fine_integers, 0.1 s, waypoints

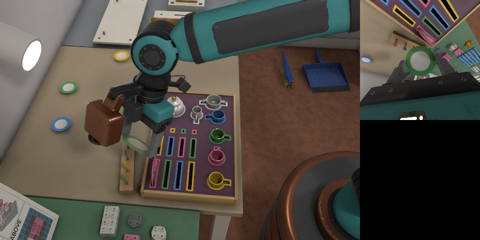R 706 82 138, 20 26 -94, -80 60 0, 75. Camera 560 504 731, 8 -64 -77, -99 -12 0
70630,8174,13783,-12744,25294,2123,7476

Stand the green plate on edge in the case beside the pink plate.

67802,8544,13742,-7663,25497,1918,6892
